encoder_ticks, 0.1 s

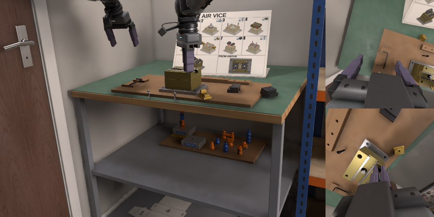R joints -14 12 -48 95 10 -77 80, 209 -40 104, -1 1 -100, -65 -76 0, 9. L joints -42 9 -2 120 1 -55 14, 257 271 182, 37 4 -93, 11 -99 0, 94. Torso joints 713. Base. Camera -798 -549 341, 80 50 -32, 51 -86 -6
1883,2184,1507,3134,2162,1174,2954,9,1565,2149,2021,3410,2059,1419,2207,94,713,0,0,2048

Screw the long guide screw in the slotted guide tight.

1863,2153,1515,3124,2292,1189,3127,0,1565,2149,2021,3408,2060,1420,2207,94,714,0,0,2048
